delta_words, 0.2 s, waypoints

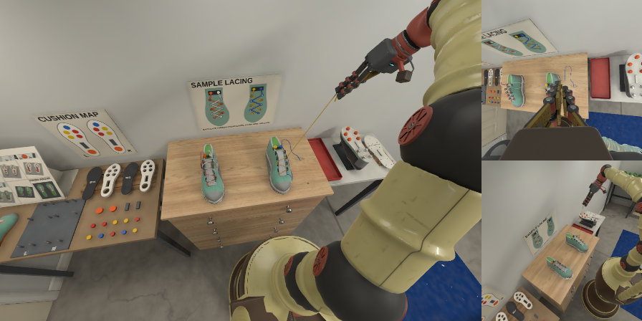R 359 370 560, -33 90 28, 94 29 19, 2. Camera 1728, 0 82 58, 100 0 0

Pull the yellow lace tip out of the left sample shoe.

R left 11 down 32 away 10 tipaway 1 tipright 2 close 2
